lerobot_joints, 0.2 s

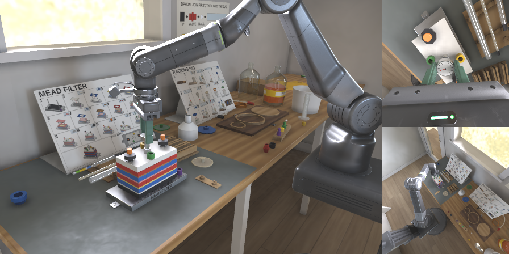R joints -48 51 61 0 68 165, 523 417 174, 0 0 -100, 89 -45 0, 36. Torso joints 445. Base. Camera -84 972 522, 58 -73 -36, -78 -63 3
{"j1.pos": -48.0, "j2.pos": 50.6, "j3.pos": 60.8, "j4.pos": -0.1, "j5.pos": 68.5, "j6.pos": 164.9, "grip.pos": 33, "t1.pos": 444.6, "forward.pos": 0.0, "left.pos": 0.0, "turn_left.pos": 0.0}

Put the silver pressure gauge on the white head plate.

{"j1.pos": -47.9, "j2.pos": 50.7, "j3.pos": 60.8, "j4.pos": -0.1, "j5.pos": 68.5, "j6.pos": 167.8, "grip.pos": 47, "t1.pos": 444.6, "forward.pos": 0.0, "left.pos": 0.1, "turn_left.pos": 0.0}
